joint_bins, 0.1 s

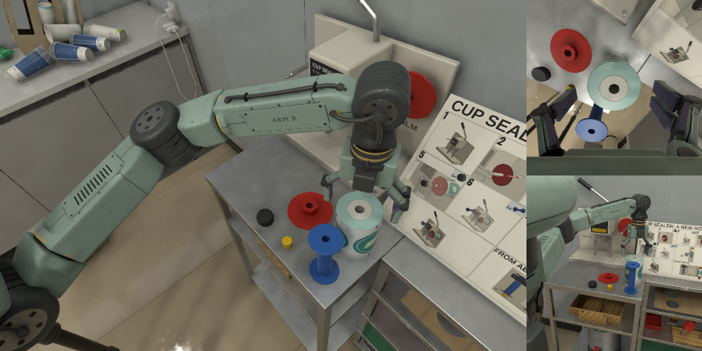R joints -18 103 80 69 -99 -104 94, 804 -185 948, 0 0 -100, 53 -85 0, 112. Torso joints 597. Base. Camera 509 -387 1446, 30 59 -75, 81 -58 -13

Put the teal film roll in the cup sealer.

126 124 131 132 130 132 127 238 129 128 128 128
